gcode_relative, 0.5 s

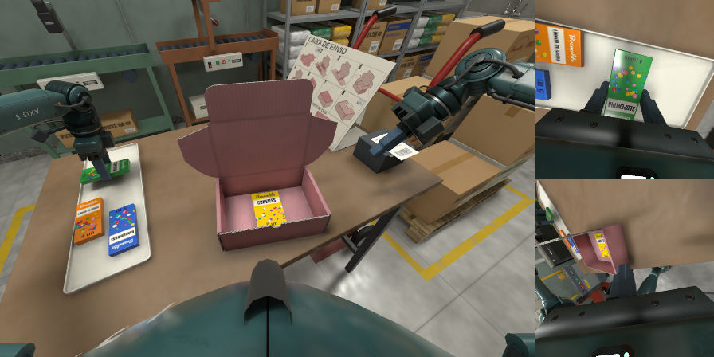R 478 -249 160, -11 63 -76, 15 -75 -64, 0. L 542 470 45, -8 13 -99, 90 43 -1, 53. Base. Head 0 46. Camera 110 0 450, 70 0 -72, 0 -100 0

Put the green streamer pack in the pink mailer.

T1 G91 G1 X0.0 Y0.0 Z0.0 A0.0 B0.0 C0.0 S0.5
T2 G91 G1 X-32.6 Y-35.6 Z44.1 A-0.5 B-0.4 C-9.1 S46.7
